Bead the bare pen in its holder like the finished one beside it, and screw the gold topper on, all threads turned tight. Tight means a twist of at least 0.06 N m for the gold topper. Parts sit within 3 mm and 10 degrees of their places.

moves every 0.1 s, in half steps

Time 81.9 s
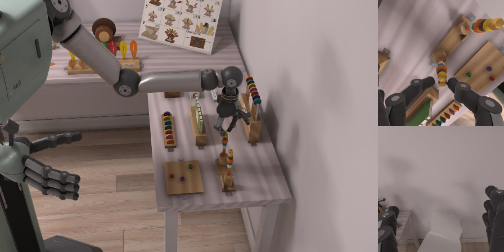C539 R444666427598518513513498401126t500425645i523574647m500574647r477574647e318704414 L542782588500600500431500427018t500519645i523406636m500483647r477406636e451735593

L498498500500392500500i500492493r500492494
L498498502500392500500i500495496
L498498502500390500500r500498498
L498498502500392500500i500497497
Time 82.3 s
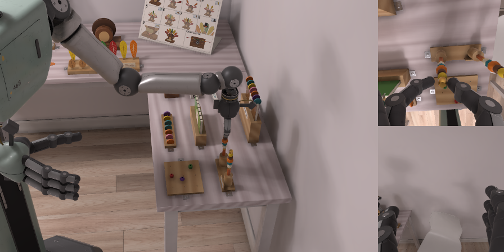C539 R444666427598518513513498401126t500425645i523574647m500574647r477574647e318704414 L542782588501600499506499400019t500519645i523399631m500483647r477399631e452735593

L498498502500390500500i500498498r500498498
L498500502500388500500e512490498
L498500500500390502500i500498498
L498498500500392502500
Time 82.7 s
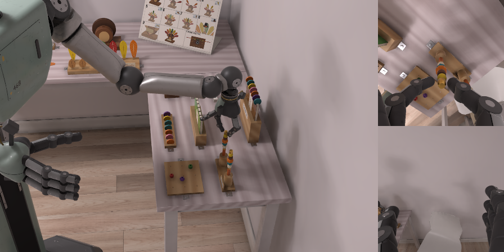C539 R444666427598518513513498401126t500425645i523574647m500574647r477574647e318705414 L542782588501600499577499436019t500519645i523399631m500483647r477399631e454733593

L498496502502390500500
L498500502500390500500i500497497
L498500502500392500500t500499500i500498498m500501500r500498498
L498498500500408502500t500496500m500504500
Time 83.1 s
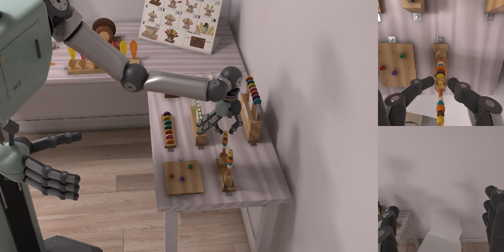C539 R444666427598518513513498401126t500425645i523574647m500574647r477574647e319705414 L542782588501600500599499513019t500519645i523399631m500483647r477399631e459728591

L498498500500430502500t500495500m500505500e514480487
L498498502500460500500t500495500m500505500
L497498505500484500500t500495500m500505500
L496498503t500499499m500502499
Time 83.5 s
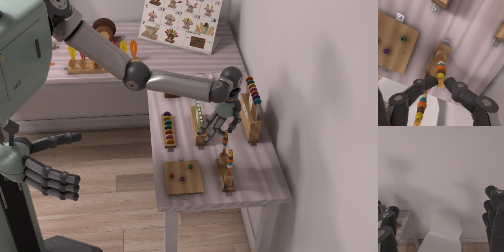C539 R444666427598518513513498401126t500425645i523574647m500574647r477574647e318704414 L542782587501600500589499546011t500515645i523400632m500487647r477400632e460726590

L496498503500500500500t500495497i500499499m500508496r500499499
Lt500491496i500502502m500514493r500502502
L498498502t500490496i500505504m500516493r500505504
Li500507505r500507505
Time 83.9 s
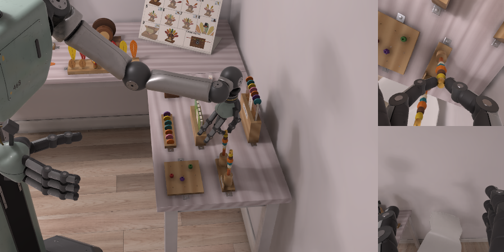C539 R444666427598518513513498401126t500425645i523574647m500574647r477574647e318704414 L542782587501600500588499547008t500514644i523403634m500488646r477403634e460726590

L498498502500502500500i500507505r500507505
L498498502500518500500i500507505r500507505
L498498502500542500500i500507504r500507504
L496498503500570500500
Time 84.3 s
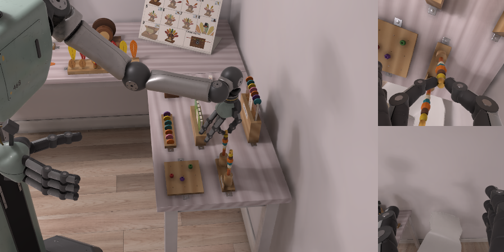C539 R444666427598518513513498401126t500425645i523574647m500574647r477574647e318704414 L542782587501600500594499533008t500514644i523411640m500488646r477411640e460727590

L496498503498596500500i500504502m500514494r500504502
L498498502498608498500t500490496i500505503r500505503
L498498502500610498500i500506503r500506503
L498498502500608498500
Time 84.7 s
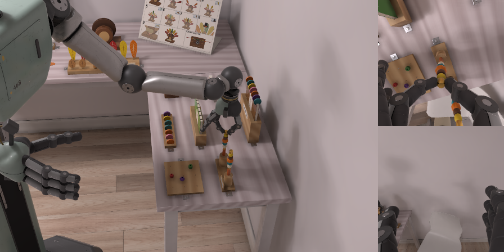C539 R444666427598518513513498401126t500425645i523574647m500574647r477574647e318704414 L542782588501600500591499458008t500514644i523418643m500488646r477418643e456732593

L498498502500608500500
L498498502500610500500i500503501r500503501
L498498502498608500500
L498498502498608498500
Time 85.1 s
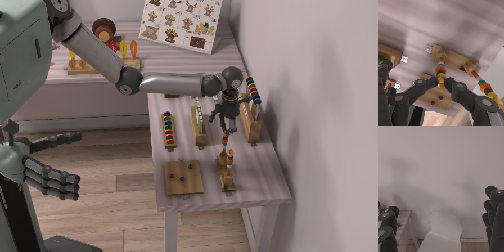C539 R444666427598518513513498401126t500425645i523574647m500574647r477574647e318704414 L542782588500600500532500405008t500514644i523422645m500488646r477422645e453734593

L498498502500610498500
L498498502500608500500
L498498502498608500500
L498498502498610500500
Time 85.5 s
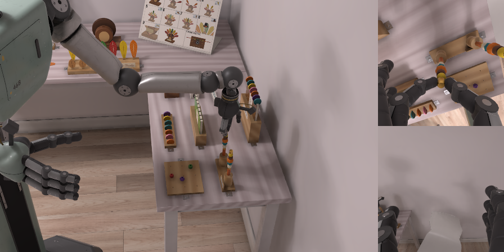C539 R444666427598518513513498401126t500425645i523574647m500574647r477574647e318704414 L542782588500600500452500412008t500514644i523423645m500488646r477423645e452735593

L498498502500608498500
L498498500500608498500
L498498502500608500500
L498498502500610500500
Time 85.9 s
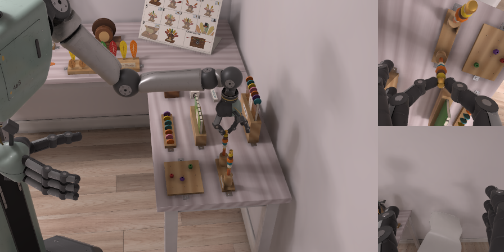C539 R444666427598518513513498401126t500425645i523574647m500574647r477574647e318704414 L542782587501600500403501475008t500514644i523423645m500488646r477423645e452735593

L498498502498610500500
L498498502498608500500
L498498502500608500500t500492497m500512495e523478504
L498498502500592500500t500497499m500505498
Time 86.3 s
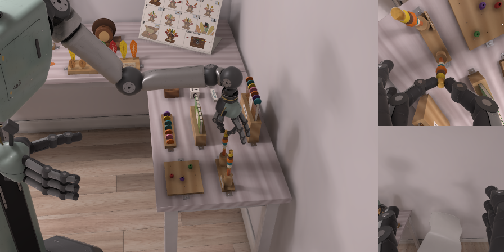C539 R444666427598518513513498401126t500425645i523574647m500574647r477574647e318704414 L542782587501600500416501554008t500514644i523423645m500488646r477423645e455733593

L498498502500564500500t500501500m500499500
L498498502500522500500
L498498500500476500500t500501500
L498500500500434500500t500501500m500499500
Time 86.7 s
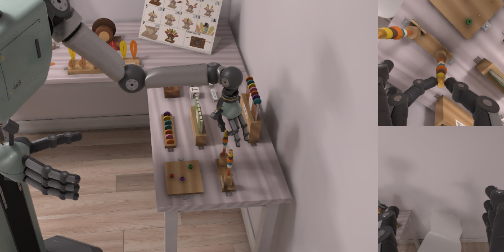C539 R444666427598518513513498401126t500425645i523574647m500574647r477574647e318704414 L542782587501600500428501569011t500515645i523423645m500486646r477423645e456731593

L498500502500408500500t500502500m500498500
L498498502500396500500t500503500m500497500
L496498503500392500500i500498499m500498500r500498499
L496498503500394500500i500488493m500498500r500488493
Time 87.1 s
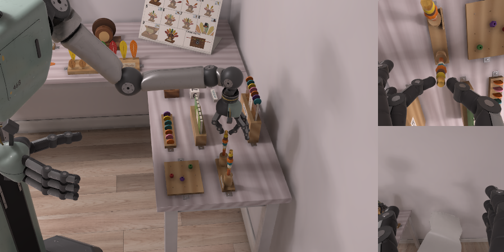C539 R444666427598518513513498401126t500425645i523574647m500574647r477574647e318704414 L542782587500600500400500503016t500518645i523422645m500484646r477422645e453734592

L498498502500394500500i500486492r500486492
L498500502500396500500t500501500i500482489r500482489
L498500502500394500500i500486491m500499500r500486491
L498498502500394500500i500490492r500490492
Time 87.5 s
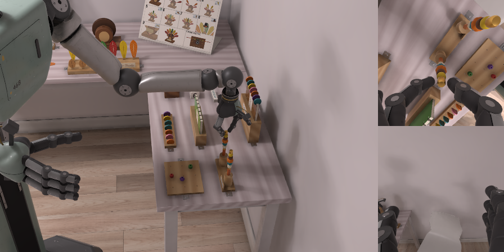C539 R444666427598518513513498401126t500425645i523574647m500574647r477574647e318704414 L542782587500600499428500431018t500519645i523404634m500483646r477404634e452735593

L498498502502396500500i500494495r500494495
L496498503502396500500
L496498503500396500500
L498498502500396500500
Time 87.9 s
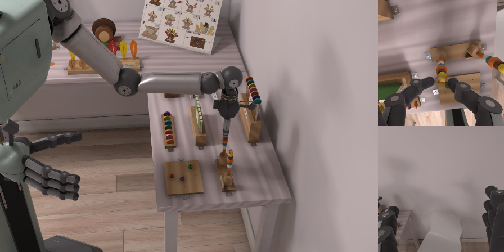C539 R444666427598518513513498401126t500425645i523574647m500574647r477574647e318704414 L542782588501600499497500400019t500519645i523398629m500482646r477398629e452735593

L500498502500394500500
L498500502500394500500
L498500502500396500500
L498498502500396502500e513488495
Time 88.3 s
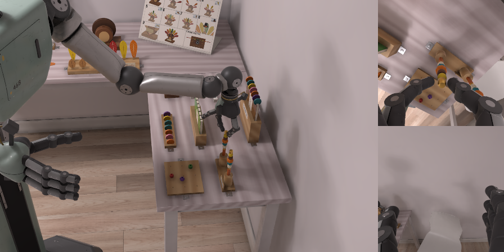C539 R444666427598518513513498401126t500425645i523574647m500574647r477574647e318704414 L542782588501600499569499428019t500519645i523398629m500482646r477398629e454733593

L498496502500396502500
L496500501500396500500
L498500500502396500500t500499500
L498498500500416502500t500495500m500504500
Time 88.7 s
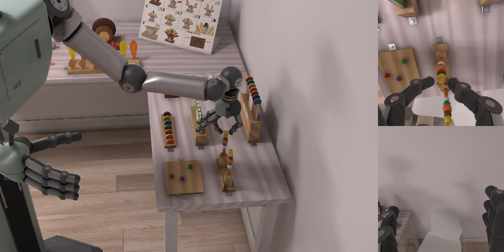C539 R444666427598518513513498401126t500425645i523574647m500574647r477574647e318704414 L542782588501600500600499498019t500519645i523398629m500482646r477398629e457730592

L498498502500436500500
L498498502500464500500t500495500m500504500
Lt500495500m500504500
L496498503500498500500t500495500m500505500
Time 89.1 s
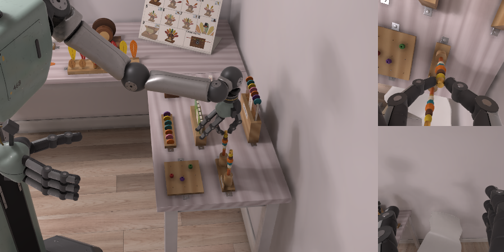C539 R444666427598518513513498401126t500425645i523574647m500574647r477574647e318704414 L542782587501600500596499529011t500515645i523398629m500486647r477398629e459728591

Lt500498499m500504499
Lt500494497i500504504m500510495r500504504
L498498502500502500500t500491495i500506505m500516492r500506505
L498498502500518500500t500490495i500506505r500506505
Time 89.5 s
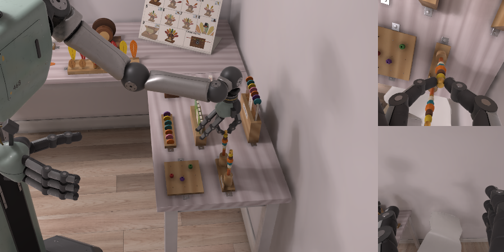C539 R444666427598518513513498401126t500425645i523574647m500574647r477574647e318705414 L542782588501600500596499529008t500513645i523400632m500488646r477400632e459728591

L498498502500540500500t500489496i500506505m500515494r500506505
L498498502500568500500i500506505r500506505
L498498502500592500500i500507505r500507505
L498500502498602500500t500490496
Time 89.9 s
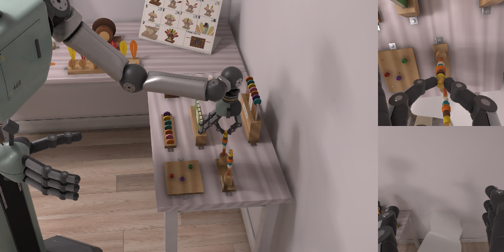C539 R444666427598518513513498401126t500425645i523574647m500574647r477574647e318704414 L542782587501600500598499481008t500513645i523408638m500487646r477408638e457730592

L498500502498602500500
L498500500500604498500i500504503m500516493r500504503
L498500500500604498500i500505503r500505503
L498498502500606500500
